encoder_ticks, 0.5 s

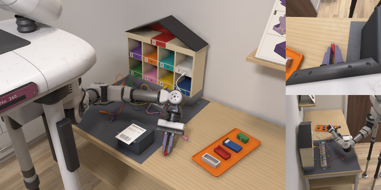R joints -36 67 90 108 70 94 84, 537 -217 16, -63 -24 -74, -35 94 0, 11. Torso joints 612. Base. Camera -218 -740 865, 64 55 -53, 64 -77 -2
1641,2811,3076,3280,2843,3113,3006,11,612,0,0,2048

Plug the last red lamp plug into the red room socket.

1616,2837,3030,3327,2803,3098,2916,0,612,0,0,2048
